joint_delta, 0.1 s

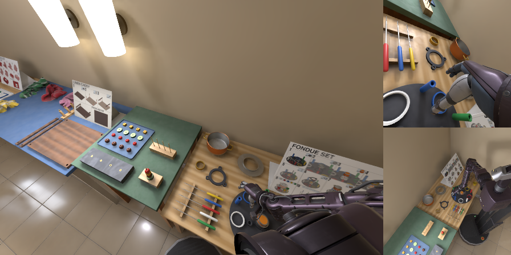R joints -9 75 -61 109 -33 -35 110, 255 -336 113, 0 -2 -100, 100 0 0, 79, tips 13 -6 105, 20 85 105, 5 85 105, -9 34 55, -18 33 50. Torso joints 903. Base. Head -17 47. Camera 125 -27 824, 65 -20 -73, -29 -96 0

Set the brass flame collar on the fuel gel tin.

R605444487493668471346501t500499500i500500500m500500500r500501500l500500500 B500500500
